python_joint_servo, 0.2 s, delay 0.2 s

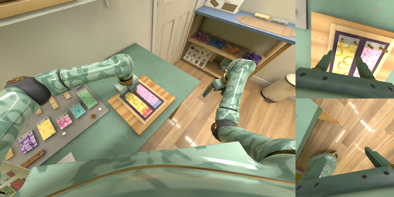R joints 29 14 26 92 113 159 82, 439 -457 15, 0 0 -100, 0 -100 0, 110. L joints 77 22 -84 98 106 -111 150, 453 59 69, 0 1 -100, 64 -77 -1, 65. Torso joints 312. Base. Camera 144 -8 532, 51 -6 -86, -11 -99 0
right.servo_j([0.500, 0.244, 0.456, 1.611, 1.977, 2.779, 1.436])
right.gripper.move(0.110)
left.servo_j([1.342, 0.376, -1.472, 1.705, 1.847, -1.930, 2.626])
left.gripper.move(0.065)
torso.move(0.312)
base.move(0.000, 0.000, 0.000)

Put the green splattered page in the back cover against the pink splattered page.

right.servo_j([0.499, 0.244, 0.455, 1.612, 1.976, 2.781, 1.435])
left.servo_j([1.358, 0.537, -1.410, 1.772, 1.912, -1.973, 2.542])
